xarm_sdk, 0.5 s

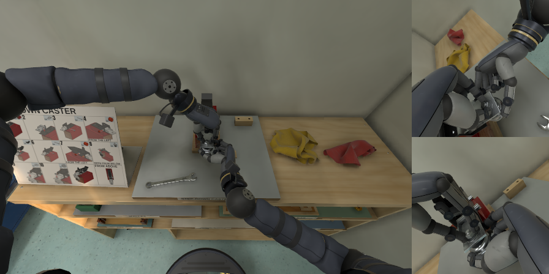R 474 -4 145, 61 75 -25, 77 -63 -1, 23, tips 14 20 124, 14 72 125, 6 45 63, -10 43 56, -22 42 51. L 476 -5 176, 1 0 -100, 8 100 0, 3, tips 16 -34 125, 16 -58 126, 7 -45 63, -10 -43 56, -22 -42 51. Base. Head 0 50. Camera 127 0 607, 64 0 -77, 0 -100 0
right.set_servo_cartesian([474.3, -4.0, 144.5, -177.5, -75.4, 48.2])
right.set_gripper_position(206)
right.move_thumb(14.2, 20.1, 124.5)
right.move_index(14.3, 72.0, 125.5)
right.move_middle(6.2, 44.7, 63.0)
right.move_ring(-9.9, 43.2, 56.1)
right.move_little(-21.9, 42.0, 50.6)
left.set_servo_cartesian([475.6, -4.9, 175.8, -179.9, 0.3, 175.7])
left.set_gripper_position(24)
left.move_thumb(16.1, -33.7, 124.6)
left.move_index(15.8, -57.6, 125.7)
left.move_middle(6.9, -45.3, 62.6)
left.move_ring(-10.5, -43.2, 55.6)
left.move_little(-22.0, -41.7, 50.9)
base.move(0.0, 0.0, 0.0)
head.move(0.0, 50.0)

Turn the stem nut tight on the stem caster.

right.set_servo_cartesian([474.1, -4.0, 145.3, -177.7, -75.5, 48.5])
right.set_gripper_position(77)
right.move_thumb(16.8, 37.6, 121.0)
right.move_index(17.7, 52.6, 120.6)
right.move_middle(6.2, 44.8, 63.0)
right.move_ring(-10.0, 43.4, 56.0)
right.move_little(-21.6, 42.0, 50.5)
left.set_servo_cartesian([474.4, -5.0, 174.6, -180.1, -0.1, 116.1])
left.set_gripper_position(0)
left.move_thumb(16.3, -49.2, 119.5)
left.move_index(18.7, -42.8, 119.8)
left.move_middle(6.9, -45.3, 62.4)
left.move_ring(-10.2, -42.7, 55.8)
left.move_little(-21.6, -41.7, 50.9)
head.move(-0.2, 50.0)
